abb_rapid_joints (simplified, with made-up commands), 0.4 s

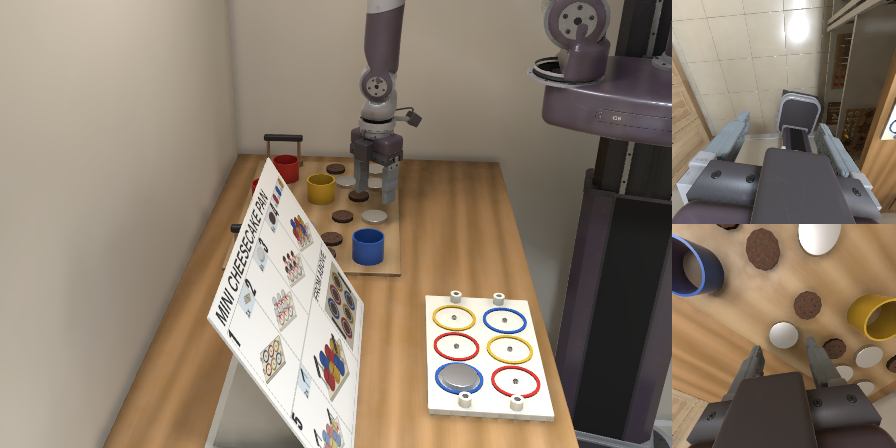R joints 81 46 24 106 -2 4 -52, 113 -513 931, 0 0 -100, -45 -89 0, 61. L joints 4 25 20 102 0 34 -3, 441 211 1093, 0 0 -100, 0 -100 0, 94. Torso joints 867. Base. Camera 1437 -149 1594, -84 -28 -47, -32 95 0
T_ROB_R: MoveAbsJ [80.8,45.9,24.1,106.3,-1.6,3.7,-52.5], v10, fine, tool0;
T_ROB_R: g_MoveTo 60.8;
T_ROB_L: MoveAbsJ [3.5,24.8,19.9,101.7,-0.1,33.7,-3.5], v10, fine, tool0;
T_ROB_L: g_MoveTo 94.0;
Set_torso [867.4];
Set_base [0.0,0.0,0.0];

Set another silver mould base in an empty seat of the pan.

T_ROB_R: MoveAbsJ [80.6,46.7,24.4,105.8,-2.0,3.2,-51.9], v10, fine, tool0;
Set_base [0.1,-0.2,0.0];
